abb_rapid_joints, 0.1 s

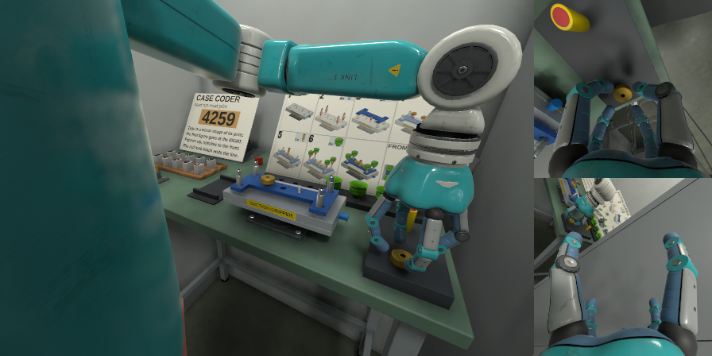R joints 19 35 20 121 101 -78 48, 420 -252 300, 39 91 -17, 91 -36 20, 126, tips 0 -73 123, 72 0 123, 0 72 123, -72 0 123. L joints 64 49 -69 111 -103 88 26, 403 178 52, -1 0 -100, 67 -74 -1, 39, tips 0 26 123, 26 0 123, 0 -26 123, -26 0 123. Torso joints 505. Base. Head 59 23. Camera 124 79 255, 47 79 -40, 86 -52 0
T_ROB_R: MoveAbsJ [18.6,35.5,20.1,120.8,101.1,-77.8,48.0], vmax, fine, tool0;
T_ROB_R: g_MoveTo 126.1;
T_ROB_R: Set_thumb [0.0,-72.6,123.2];
T_ROB_R: Set_index [72.4,0.0,123.3];
T_ROB_R: Set_middle [0.0,72.4,123.3];
T_ROB_R: Set_ring [-72.4,0.0,123.3];
T_ROB_L: MoveAbsJ [64.3,48.7,-68.6,111.1,-103.2,87.7,25.7], vmax, fine, tool0;
T_ROB_L: g_MoveTo 38.9;
T_ROB_L: Set_thumb [0.0,26.1,123.1];
T_ROB_L: Set_index [26.1,0.0,123.2];
T_ROB_L: Set_middle [0.0,-26.2,123.0];
T_ROB_L: Set_ring [-26.1,0.0,123.2];
Set_torso [505.4];
Set_base [0.0,0.0,0.0];
Set_head [59.0,23.4];

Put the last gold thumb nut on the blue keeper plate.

T_ROB_L: MoveAbsJ [63.5,48.2,-69.2,110.5,-104.4,86.8,25.4], vmax, fine, tool0;
T_ROB_L: g_MoveTo 31.1;
T_ROB_L: Set_thumb [0.0,21.6,123.1];
T_ROB_L: Set_index [21.6,0.0,123.2];
T_ROB_L: Set_middle [0.0,-21.7,123.0];
T_ROB_L: Set_ring [-21.6,0.0,123.2];
